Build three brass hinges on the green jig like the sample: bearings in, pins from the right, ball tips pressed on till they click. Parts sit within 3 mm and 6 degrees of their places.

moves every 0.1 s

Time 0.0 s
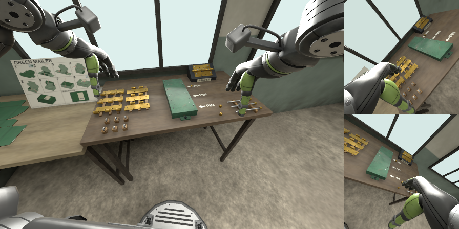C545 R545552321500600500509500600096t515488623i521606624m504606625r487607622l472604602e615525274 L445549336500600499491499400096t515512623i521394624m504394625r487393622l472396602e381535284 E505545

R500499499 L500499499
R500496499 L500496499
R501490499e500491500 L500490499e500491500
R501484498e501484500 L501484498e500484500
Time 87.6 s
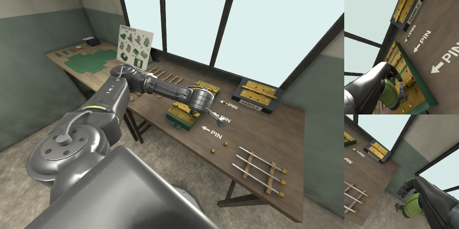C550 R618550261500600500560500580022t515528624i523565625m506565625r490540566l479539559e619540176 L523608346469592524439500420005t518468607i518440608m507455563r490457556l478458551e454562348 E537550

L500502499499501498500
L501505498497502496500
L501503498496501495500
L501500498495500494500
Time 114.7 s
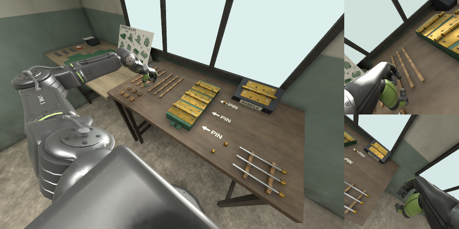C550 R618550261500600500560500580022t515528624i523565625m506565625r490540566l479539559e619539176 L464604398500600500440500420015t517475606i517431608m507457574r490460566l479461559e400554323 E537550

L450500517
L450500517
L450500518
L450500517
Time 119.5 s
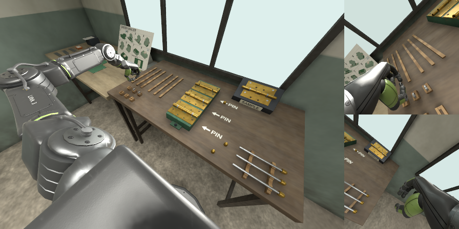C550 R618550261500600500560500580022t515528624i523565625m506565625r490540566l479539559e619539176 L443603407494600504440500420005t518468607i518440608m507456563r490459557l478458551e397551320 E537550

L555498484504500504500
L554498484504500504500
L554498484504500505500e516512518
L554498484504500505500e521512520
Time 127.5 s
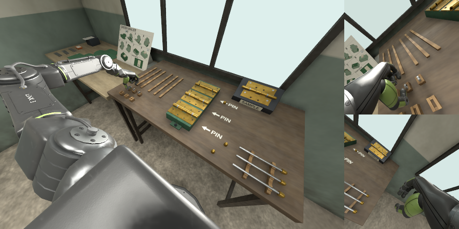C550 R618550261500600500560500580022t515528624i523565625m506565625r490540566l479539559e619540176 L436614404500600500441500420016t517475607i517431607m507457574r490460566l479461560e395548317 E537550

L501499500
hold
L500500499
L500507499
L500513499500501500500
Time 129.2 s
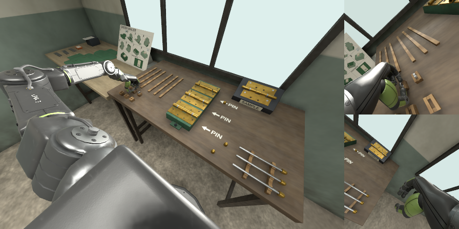C550 R618550261500600500560500580022t515528624i523565625m506565625r490540566l479539559e619540176 L436621404500600500440500420009t518473606i519442608m506457574r490460566l479461559e396550319 E537550

Lt500493498i500504497m500500498r500500498l500500498
Lt500490496i501507495m500500497r500500497l501500497
Lt501490496i502508495m500500497
Lt500490495i502512494m500500497r500500497l501499497
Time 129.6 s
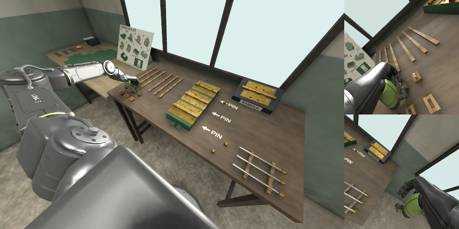C550 R618550261500600500560500580022t515528624i523565625m506565625r490540566l479539559e619540176 L436621404500600500440500420005t518469607i518441608m507457571r490460563l479461557e396550319 E537550

Lt500490495m500500497r500500497
Lm500500497l500500498
Lm500500497r500500497l500500498
hold
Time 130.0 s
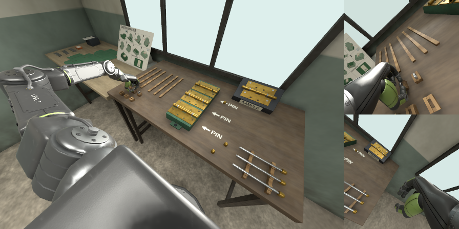C550 R618550261500600500560500580022t515528624i523565625m506565625r490540566l479539559e619540176 L436621404500600500440500420005t518469607i518441608m507457567r491460560l479460554e396550319 E537550

Lm500500497r500499497l500499498
hold
L499499500
Lm500499498r499499499l500499499
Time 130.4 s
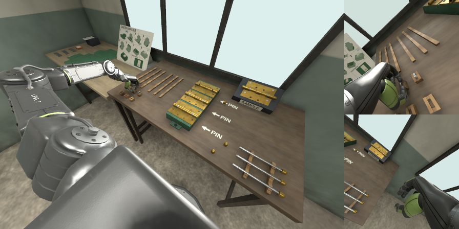C550 R618550261500600500560500580022t515528624i523565625m506565625r490540566l479539559e619540176 L436621404500600500440500420005t518469607i518441608m507457565r491459558l479459552e396550319 E537550

hold
hold
L499486500m500499499r500499499
L501471499
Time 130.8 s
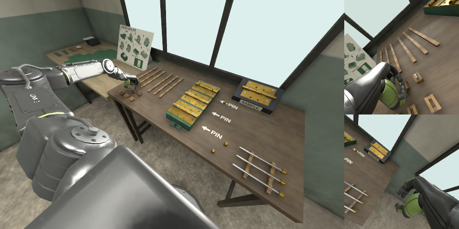C550 R618550261500600500560500580022t515528624i523565625m506565625r490540566l479539559e619540176 L435617404500600500440500420006t518469607i518441608m507455563r490458557l478458552e396550318 E537550

L510460498501500501500
L523459497501500502500
L538470496502500503500
L550486495502500503500
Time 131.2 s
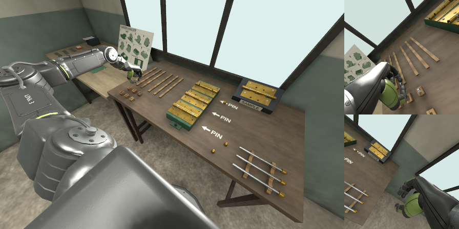C550 R618550261500600500560500580022t515528624i523565625m506565625r490540566l479539559e620540176 L447603404497600502440500420006t518469607i518441608m507455562r490458556l478458551e396549318 E537550

L556496494503500504500
L556498495503500504500
L555499495503500504500e523522522
L555499494503500504500e528518524
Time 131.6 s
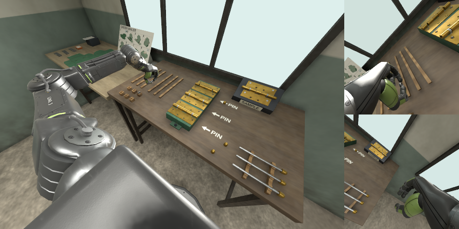C550 R618550261500600500560500580022t515528624i523565625m506565625r490540566l479539559e619540176 L471603402491599507440500420006t518469607i518441608m507455562r490458556l478458551e404558326 E537550

L556498494504500504500
L556498494503500504500
L555498494503500504500
L555499495503500504500
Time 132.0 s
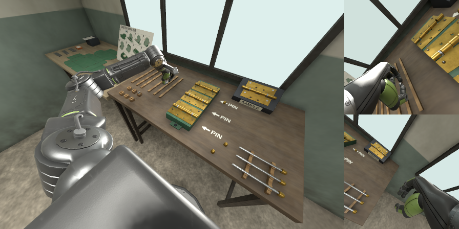C550 R618550261500600500560500580022t515528624i523565625m506565625r490540566l479539559e619540176 L495602400485598511440500420006t518469607i518441608m507455562r490458556l478458551e419566337 E537550

L555499494503500504500
L555498494504501504500
L554498494504500504500
L554499494503500504500
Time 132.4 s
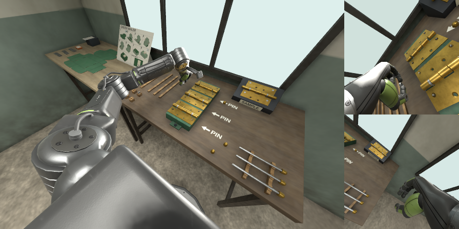C550 R618550261500600500560500580022t515528624i523565625m506565625r490540566l479539559e619540176 L518602398479596516440500420006t518469607i518441608m507455562r490458556l478458551e441571344 E537550

L555499494503500504500t499491494r500499499l500500499
L555498494504500504500
L554498494504500504500e555493500
L554498494503500503500
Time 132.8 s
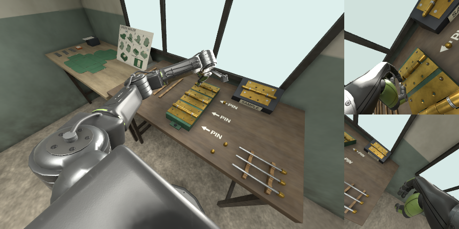C550 R617550261500600500560500580022t515528624i523565625m506565625r490540566l479539559e619540175 L542602396473594520440500420006t518469607i518441608m507455562r490457556l478458551e465570346 E537550

L553499495503500503500
L550502495503501503500
L534510496503501502500
L516517498502500501500
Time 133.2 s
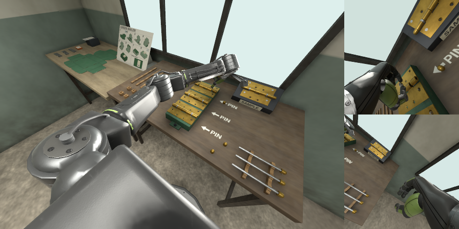C550 R617550261500600500560500580022t515528624i523565625m506565625r490540566l479539559e618540176 L560605395468592524440500420006t518469607i518441608m507455562r490457555l478458551e486568341 E537550

L503513500
hold
hold
hold
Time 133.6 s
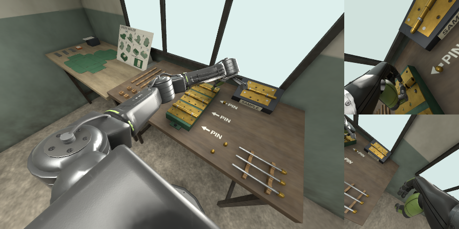C550 R617550261500600500560500580022t515528624i523565625m506565625r490540566l479539559e619540175 L561607395469592524440501420006t518469607i518441608m507455562r490457555l478458551e488569340 E537550

hold
hold
L498499500
L497499500
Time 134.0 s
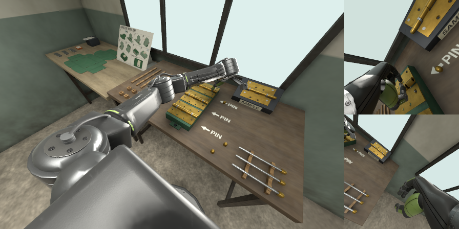C550 R617550261500600500560500580022t515528624i523565625m506565625r490540566l479539559e618540175 L560607395469592524440501420006t518469607i518441608m507455562r490457555l478458551e488569340 E537550

hold
hold
hold
L500503500498503499500
L501506499497506498500t498491494
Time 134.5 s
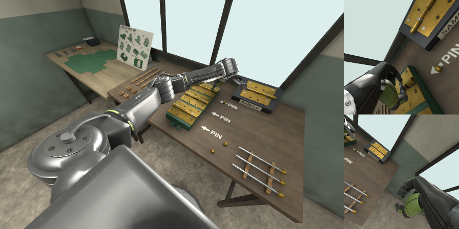C550 R617550261500600500560500580022t515528624i523565625m506565625r490540566l479539559e618540175 L560608395470592524438500421006t518469607i518441608m507455562r490457555l478458551e487570340 E537550

L500505499497505497500
L500501499496502494500
L499499499493500491500
L497498500491500489500
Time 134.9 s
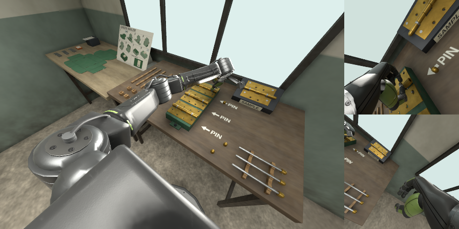C550 R617550261500600500560500580022t515528624i523565625m506565625r490540566l479539559e619540175 L561609394478596518435500424006t516468607i518441609m507455562r490457555l478458551e484571341 E537550

L497498502491500487500
L497499502491500487500
L496500502491500488500
L496501501492500489500
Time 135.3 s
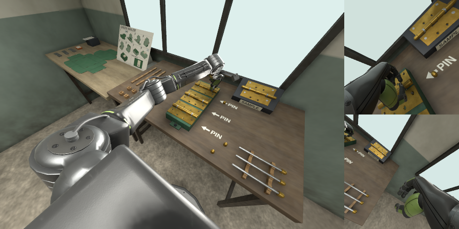C550 R617550261500600500560500580022t515528624i523565625m506565625r490540566l479539559e619540175 L561609394496600505435501424006t516468607i518441609m507455562r490457555l478458551e478574342 E537550

L497501501495500493500
hold
hold
hold
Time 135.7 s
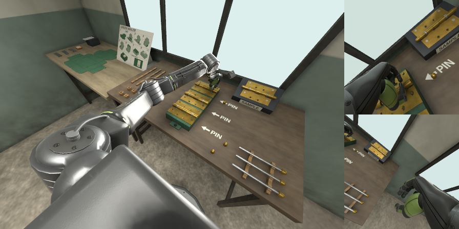C550 R617550261500600500560500580022t515528624i523565625m506565625r490540566l479539559e619540175 L561610394502600500435502424006t516468607i518441609m507455562r490457555l478458551e477575342 E537550

L498503499500492500500
L498506500499486499500
L498508500499490499500e502502499
L499506500t501493497i502510495
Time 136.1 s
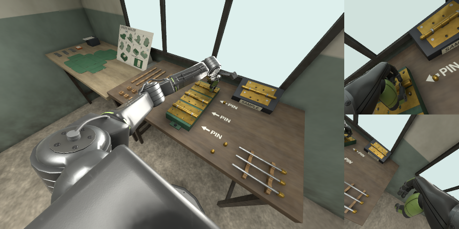C550 R617550261500600500560500580022t515528624i523565625m506565625r490540566l479539559e619540175 L561612394503600500446501416006t516468607i518441609m507455562r490457555l478458551e477576342 E537550

L499503500500499500500t500498499i500503499
Lt500501500i500499500
Lt500504500i499496500
Lt500506500i500494500
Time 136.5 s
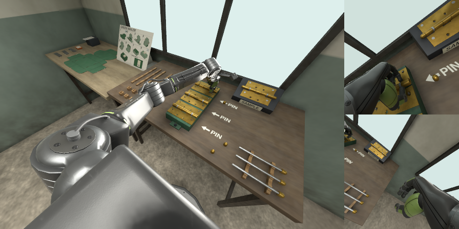C550 R617550261500600500560500580022t515528624i523565625m506565625r490540566l479539559e619540175 L561613395503600500447501416007t516470607i518439609m507455562r490457555l478458551e477577342 E537550

Lt500507499i499491499m500501505r500502504l500501503
Lt501503499i499494499m500502507r500501503
Lm500501508r500502507l501502506
L498495499m500500506r500501504l501501503
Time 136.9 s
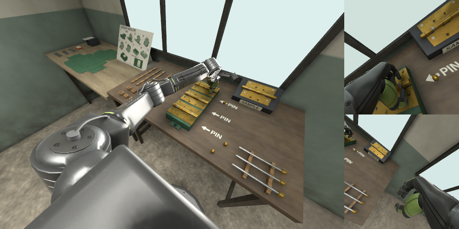C550 R617550261500600500560500580022t515528624i523565625m506565625r490540566l479539559e619540175 L561614394503600500446501416016t516475606i517431608m507457569r490459560l478460554e477577342 E537550

L498483499m500500505
L491473500r500500502l500500502
L474475501
L456484502500501500500r500500502
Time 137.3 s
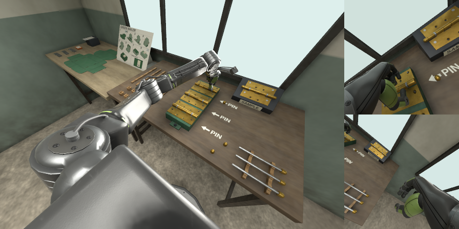C550 R617550261500600500560500580022t515528624i523565625m506565625r490540566l479539559e618540175 L556605395503600500446502416016t517475606i517431608m507457574r490459563l478461557e473574344 E537550

L446494501r500500502l500500502
L444499501500501500500r500500502e448502502
L445500501500501501500l501500501
L446500501
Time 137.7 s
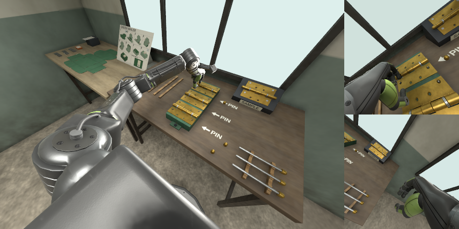C550 R617550261500600500560500580022t515528624i523565625m506565625r490540566l479539559e619540175 L533604395503600500445502416016t517475606i517431608m507457574r490459566l478461559e451576344 E537550

L446500501499501501500
L445500501
L445500501500501500500
L445500501500501500500
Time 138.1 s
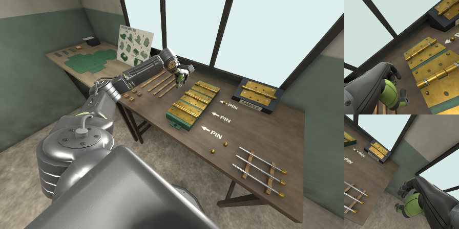C550 R618550261500600500560500580022t515528624i523565625m506565625r490540566l479539559e619540175 L510605395502600500444501417016t517475606i517431608m507457574r490459566l479461559e430574340 E537550

L445499501500501501500
L446500501500501501500
L446500501
L446499501500501500500
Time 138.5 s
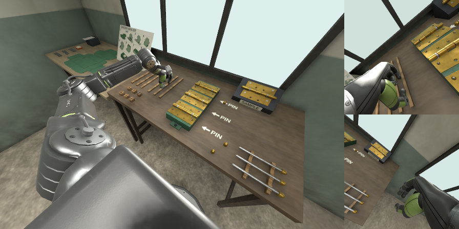C550 R618550261500600500560500580022t515528624i523565625m506565625r490540566l479539559e619540175 L487605396501600500443501418016t517475606i517431608m507457574r490459566l479461559e411566331 E537550

L446499501500502501500
L446500501
L446500501
L447502501500501500500
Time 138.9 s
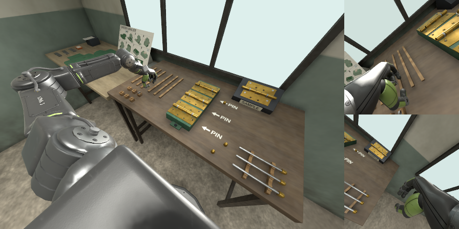C550 R618550261500600500560500580022t515528624i523565625m506565625r490540566l479539559e619540176 L463605397500600500442500419016t517475606i517431608m507457574r490459566l479461559e398553321 E537550

L449507501
L457514500e491484487
L475520500e496497494
L491520500
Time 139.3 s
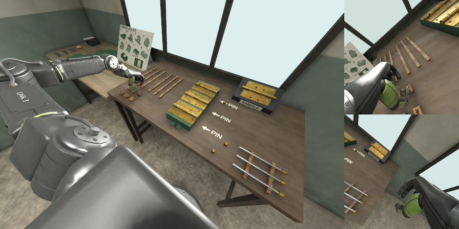C550 R618550261500600500560500580022t515528624i523565625m506565625r490540566l479539559e620540176 L446611397501600500441501419016t517475606i517431608m507457574r490459566l479461559e394544315 E537550

L499512499
L501503499500500501500
hold
hold
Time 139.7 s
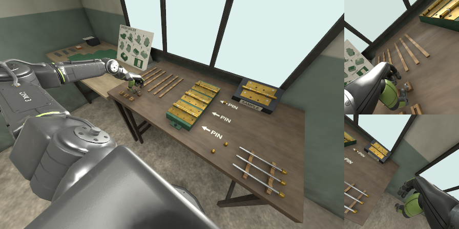C550 R618550261500600500560500580022t515528624i523565625m506565625r490540566l479539559e619540176 L445614397500600500441500419016t517475606i517431608m507457574r490459566l479461559e394545315 E537550

hold
hold
L502499500
L503499500
hold
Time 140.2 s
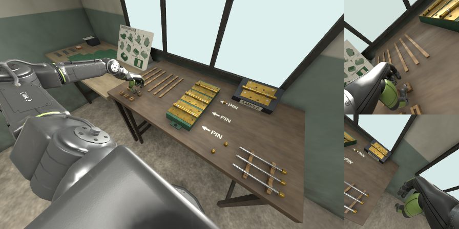C550 R618550261500600500560500580022t515528624i523565625m506565625r490540566l479539559e619540176 L446614397500600500441500419016t517475606i517431608m507457574r490459566l479461559e394545316 E537550

hold
L500505498500501500500
L499512498500502500500t500498500i500501499
L499515499t501497499i501504498
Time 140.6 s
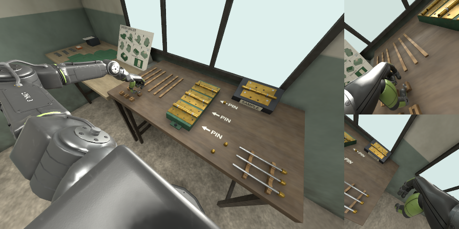C550 R618550261500600500560500580022t515528624i523565625m506565625r490540566l479539559e619540176 L446617397500600500440500420016t517475606i517431608m507457574r490459566l479461559e395546316 E537550

L500513499t500497500i500503500
L500507499t500497499i500503499m500500499r500500499
Lt500501501i500499501m499500500r500500501
Lt500498499i500503499m500500499r500500499
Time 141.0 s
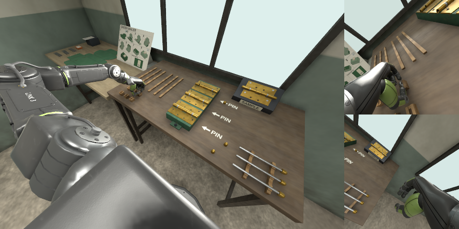C550 R618550261500600500560500580022t515528624i523565625m506565625r490540566l479539559e619540176 L445621397500600500439500420011t517472606i518435607m506457574r490459566l479461559e395547317 E537550

Lt500498501i500504501m500500501r500500501
Lt500496500
Lt500496501i500504501
Li501505500
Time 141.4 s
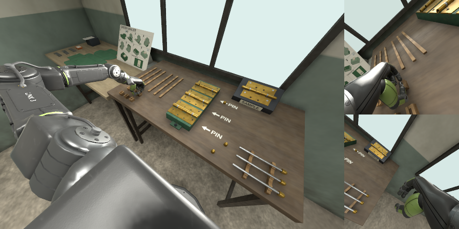C550 R618550261500600500560500580022t515528624i523565625m506565625r490540566l479539559e619540176 L445621397500600500440500420006t517468606i518438608m506457574r490460566l479461559e395547317 E537550

Li501505500
Lt501500499i501502499
Lt501496497i501506496m500500497r500500497l500500498
Lt501491495i501509494
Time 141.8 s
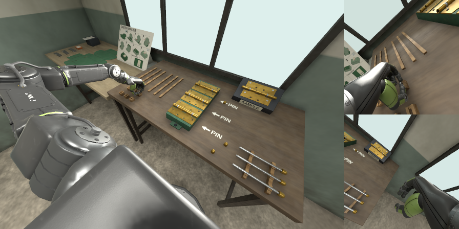C550 R618550261500600500560500580022t515528624i523565625m506565625r490540566l479539559e619540176 L445621397500600500440500420005t518469607i519440608m506457574r490459566l479461559e395547317 E537550

Lt501490494i501510494m500500497r500500497l500500497
Lt501488494i502512494m500500497r500500497
Lm500500497l501499498
Lm500500497r500500497l501499498
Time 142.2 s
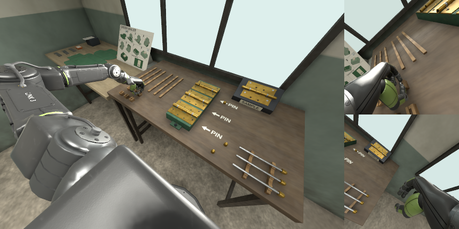C550 R618550261500600500560500580022t515528624i523565625m506565625r490540566l479539559e619540176 L445621397500600500440500420005t518468607i518440608m507457569r490460562l479460556e395547317 E537550

Lm500500497r500500497l500499498
L501497499
L501486499m500500497r499499497l500500498
L502473500
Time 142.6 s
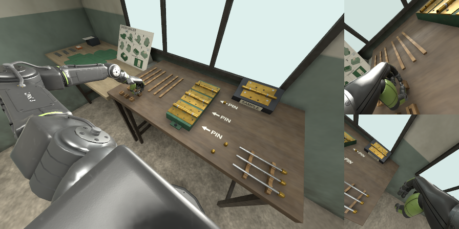C550 R618550261500600500560500580022t515528624i523565625m506565625r490540566l479539559e619540176 L446619396500600500440500420005t518468607i518440609m507457566r490459559l479459553e395546316 E537550

L509461501501500501500m500500497l500499498
L519459501501500502500
L535471502502500503500m500499498r500499499
L547486504503501504500
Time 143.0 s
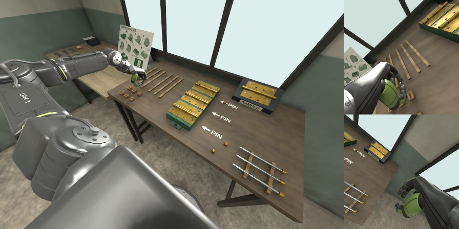C550 R618550261500600500560500580022t515528624i523565625m506565625r490540566l479539559e620540176 L454604398497600502440500420005t518468607i518440609m507456563r490459557l478458552e396547318 E537550

L553495506504500505500
L554498506504499505500m500499500r500499499l500500499
L554498505504500505500
L554497505504500505500
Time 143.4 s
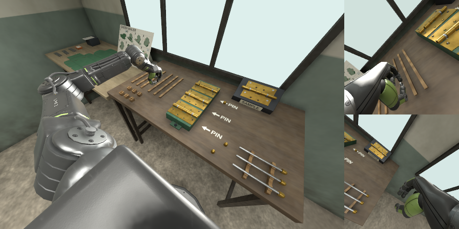C550 R618550261500600500560500580022t515528624i523565625m506565625r490540566l479539559e619539176 L476603400490599507439500420005t518468607i518440609m507455563r490458556l478458551e408564330 E537550

L554497504505500505500
L554498504505500505500
L553499505504500505500
L553498505504500505500e552507518
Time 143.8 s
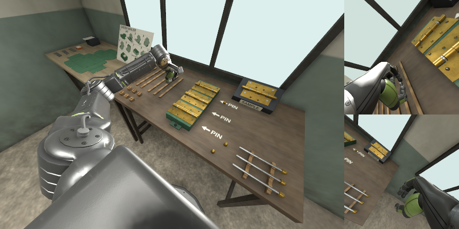C550 R618550261500600500560500580022t515528624i523565625m506565625r490540566l479539559e619539176 L499602403483598513440500420005t518468607i518440609m507455563r490457556l478458551e430573340 E537550

L553498504504500505500
L553498504505500505500
L553498504505500505500
L552498504504500505500
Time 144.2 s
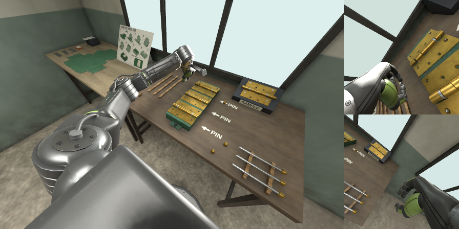C550 R618550261500600500560500580022t515528624i523565625m506565625r490540566l479539559e619540175 L522602406475595519440500420005t518468607i518440609m507455563r490457556l478458551e453574345 E537550

L552500504504501505500
L548503504504501504500
L533510503503500503500
L515516501
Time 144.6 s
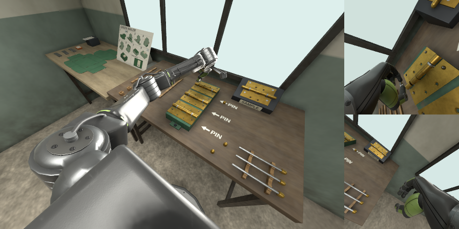C550 R617550261500600500560500580022t515528624i523565625m506565625r490540566l479539559e618540175 L541603408469592523439499420005t518468607i518440609m507455563r490457556l478458551e474572344 E537550

L503512501
hold
hold
hold
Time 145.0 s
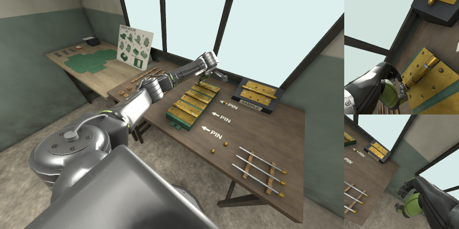C550 R617550261500600500560500580022t515528624i523565625m506565625r490540566l479539559e619540175 L543607408469592524440500420005t518468607i518440609m507455563r490457556l478458551e476573343 E537550

hold
hold
L498499500
L497500500
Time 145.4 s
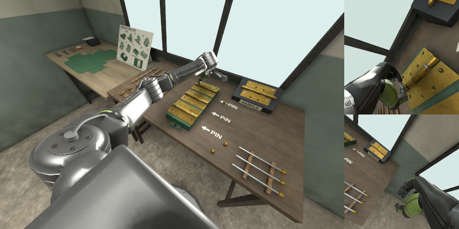C550 R617550261500600500560500580022t515528624i523565625m506565625r490540566l479539559e619540175 L543607408469592524440500420005t518468607i518440609m507455563r490457556l478458551e476573343 E537550

hold
L498499499
hold
hold
L498504500499503499500
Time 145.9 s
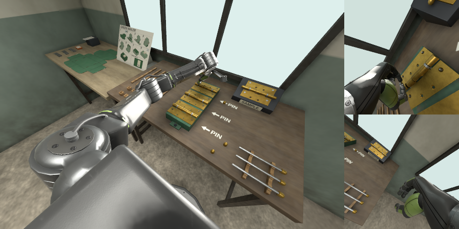C550 R617550261500600500560500580022t515528624i523565625m506565625r490540566l479539559e619540175 L542607408469592524439500420005t518468607i518440609m507455563r490457556l478458551e475573343 E537550

L498508501497505497500
L499506500496503495500
L500500499495501494500
L499498499493500491500t500489494
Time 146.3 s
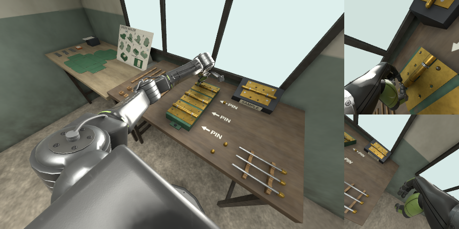C550 R617550261500600500560500580022t515528624i523565625m506565625r490540566l479539559e619540175 L543609408475595520436499423005t518468607i518440609m507455563r490457556l478458551e473575343 E537550

L498498501491500488500
L497499501491500487500
L497500501491500488500
L497500501491500488500
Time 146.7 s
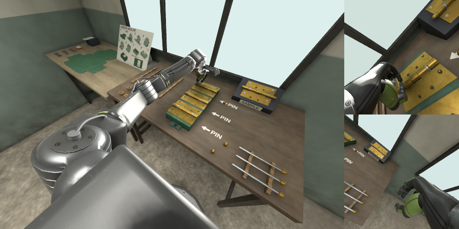C550 R617550261500600500560500580022t515528624i523565625m506565625r490540566l479539559e619540175 L543609408493599507436501423005t517468607i518440609m507455563r490457556l478458551e469576344 E537550

L497501501492500489500e492501501
L497501500495500493500
hold
hold
